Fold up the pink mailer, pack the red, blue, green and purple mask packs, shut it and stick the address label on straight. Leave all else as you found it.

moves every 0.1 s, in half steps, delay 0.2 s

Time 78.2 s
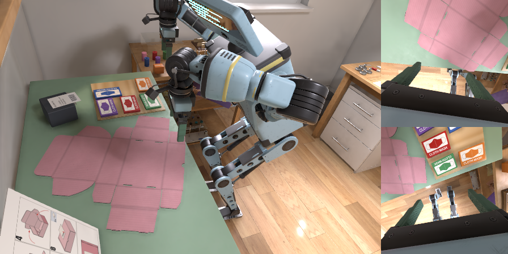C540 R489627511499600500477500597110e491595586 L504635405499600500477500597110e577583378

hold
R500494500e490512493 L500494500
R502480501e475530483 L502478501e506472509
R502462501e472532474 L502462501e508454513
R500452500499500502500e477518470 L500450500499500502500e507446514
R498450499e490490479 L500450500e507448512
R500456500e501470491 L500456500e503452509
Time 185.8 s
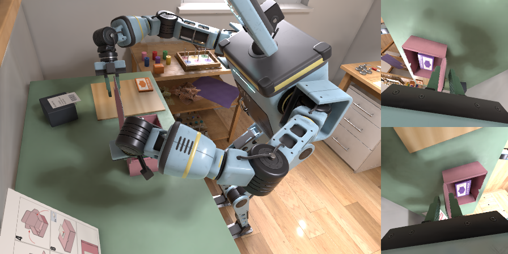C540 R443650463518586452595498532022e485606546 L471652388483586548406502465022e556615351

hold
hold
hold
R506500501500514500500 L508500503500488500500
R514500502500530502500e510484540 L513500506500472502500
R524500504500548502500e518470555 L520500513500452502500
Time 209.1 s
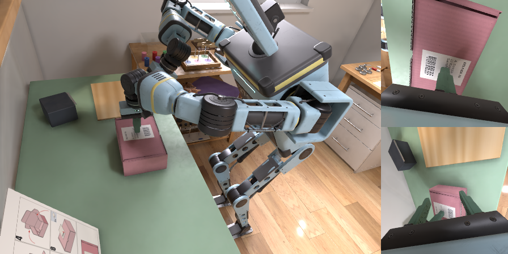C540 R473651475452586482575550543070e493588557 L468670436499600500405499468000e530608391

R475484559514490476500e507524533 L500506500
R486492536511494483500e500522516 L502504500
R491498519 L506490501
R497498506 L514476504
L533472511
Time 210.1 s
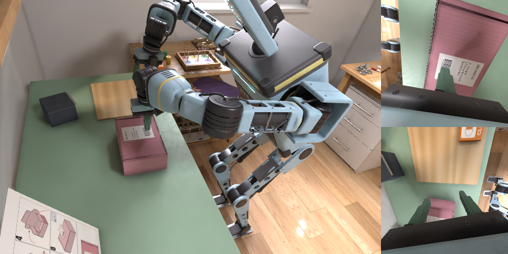C540 R466647491475597491580525555070e498592572 L478669439499600500405499468000e533605385

hold
L500506500
hold
hold
L500480500
L503454494500502500540
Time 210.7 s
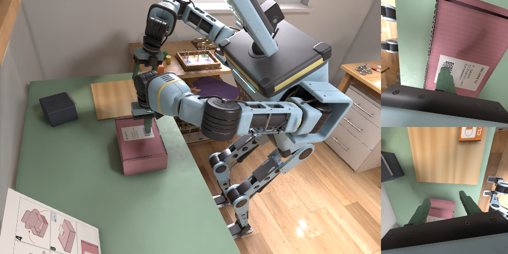C540 R466647491475597492580525555070e498592571 L478672439499600500405499468000e532607385

L516438464499504504540
L533440430497508508540
L541452405494512511540e555460413
L544466395494514511540e566468409
L546472394494514511500e576476408
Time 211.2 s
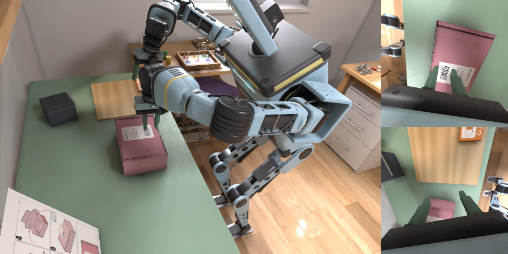C540 R466647492475597491580525555070e498592572 L481661431497600499404496471029e537600377

L549474392494514511500
L547472392492514511500
L546472394492512511500
L546474396494512511500
L543476403494512511500e593504443
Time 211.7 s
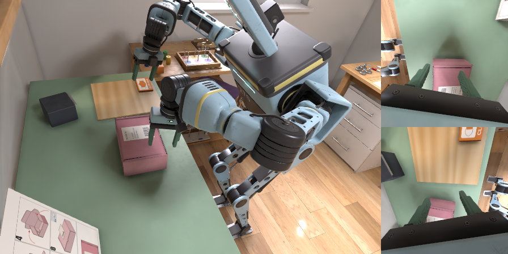C540 R466647491475597491580525555070e498592572 L495652400483598494403483486069e558595353

L531482428495510507500
L519488456497506504500
L509496481
L503500494498500500500
hold
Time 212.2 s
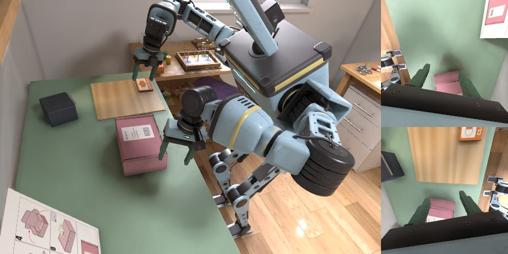C540 R466647491475597491580525555070e498592572 L504647381475597492403475494069e579596340

hold
hold
hold
hold
hold
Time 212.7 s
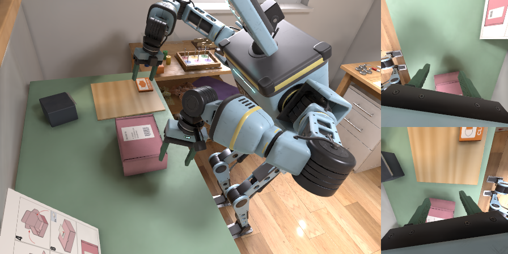C540 R466647491475597492580525555070e498592571 L504647380476597491403475495069e580597340

hold
hold
hold
hold
